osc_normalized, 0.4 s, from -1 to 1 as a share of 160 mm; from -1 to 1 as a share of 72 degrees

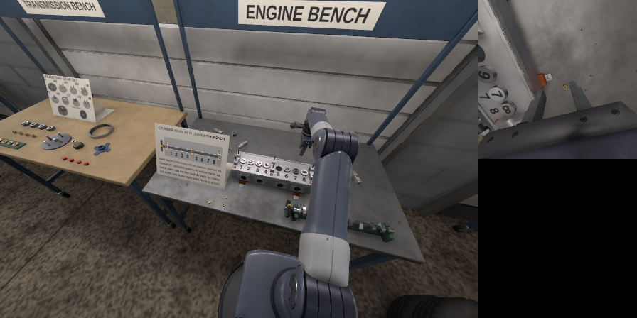R 713 -13 141, 0 0 -100, 100 -1 0, 47. Base. Head 14 48. Camera 18 173 777, 64 16 -75, 25 -97 0

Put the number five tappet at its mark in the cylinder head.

[-0.001, -0.006, 0.000, 0.000, 0.000, 0.000, 0.15, 0.035, 0.076, 0.000, 0.000, 0.000]
